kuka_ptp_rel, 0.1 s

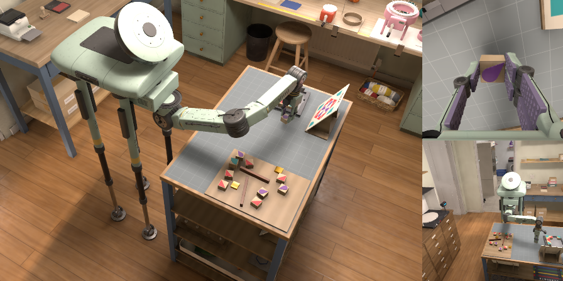R joints 7 109 -85 79 -72 99 2, 693 326 82, -1 -1 -100, 95 -31 0, 35. Torso joints 580. Base. Camera 1000 -1073 1455, -30 59 -75, 88 48 2

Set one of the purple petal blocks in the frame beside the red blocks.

PTP_REL {A1 -3.98, A2 -0.09, A3 -0.62, A4 -2.43, A5 -0.48, A6 0.20, A7 -1.93}
GRIP(30.6)
